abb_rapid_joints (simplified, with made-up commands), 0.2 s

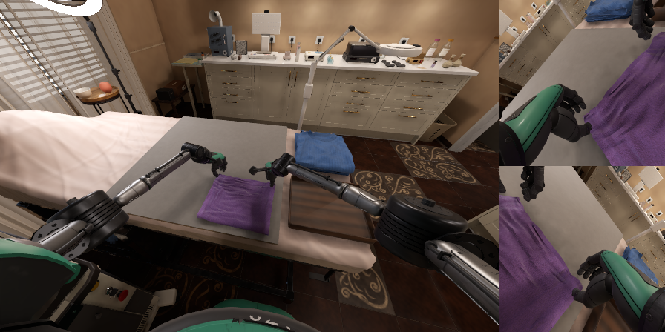R joints 63 10 -84 56 38 -47 43, 601 10 827, 0 -5 -100, 95 31 -2, 29, tips 15 25 124, 21 69 125, 4 69 125, -13 70 122, -28 71 110. L joints 44 33 -45 62 53 -47 -5, 615 253 828, -2 1 -100, -94 33 2, 29, tips 14 -25 124, 21 -69 125, 4 -69 125, -12 -69 122, -27 -72 109. Torso joints 342. Base. Head 10 42. Camera 99 14 1403, 70 13 -70, 17 -98 -1
T_ROB_R: MoveAbsJ [62.7,9.8,-84.1,56.1,38.1,-46.8,43.2], v10, fine, tool0;
T_ROB_R: g_MoveTo 29.1;
T_ROB_R: Set_thumb [15.1,24.9,124.1];
T_ROB_R: Set_index [21.2,68.8,125.1];
T_ROB_R: Set_middle [3.9,69.0,125.0];
T_ROB_R: Set_ring [-12.6,69.5,121.6];
T_ROB_R: Set_little [-27.9,71.3,109.6];
T_ROB_L: MoveAbsJ [44.1,33.0,-44.9,61.5,52.9,-46.6,-5.4], v10, fine, tool0;
T_ROB_L: g_MoveTo 29.2;
T_ROB_L: Set_thumb [14.5,-24.7,124.2];
T_ROB_L: Set_index [21.0,-68.9,125.0];
T_ROB_L: Set_middle [4.0,-69.1,124.9];
T_ROB_L: Set_ring [-12.5,-69.5,121.8];
T_ROB_L: Set_little [-27.3,-71.7,109.0];
Set_torso [342.2];
Set_base [0.0,0.0,0.0];
Set_head [10.0,42.0];

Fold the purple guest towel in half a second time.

T_ROB_R: MoveAbsJ [63.2,13.3,-83.6,62.9,38.5,-48.3,42.5], v150, fine, tool0;
T_ROB_R: g_MoveTo 31.3;
T_ROB_R: Set_thumb [15.1,23.5,124.1];
T_ROB_R: Set_index [21.2,69.3,125.1];
T_ROB_R: Set_middle [3.9,70.7,125.1];
T_ROB_R: Set_ring [-12.6,70.1,121.5];
T_ROB_R: Set_little [-27.9,73.0,109.6];
T_ROB_L: MoveAbsJ [43.6,35.4,-43.9,65.0,55.9,-48.0,-8.3], v100, fine, tool0;
T_ROB_L: g_MoveTo 31.3;
T_ROB_L: Set_thumb [15.5,-23.6,124.2];
T_ROB_L: Set_index [21.0,-69.5,124.9];
T_ROB_L: Set_middle [4.0,-69.6,124.8];
T_ROB_L: Set_ring [-12.5,-70.0,121.8];
T_ROB_L: Set_little [-27.3,-72.3,109.0];
Set_base [0.1,0.0,0.0];
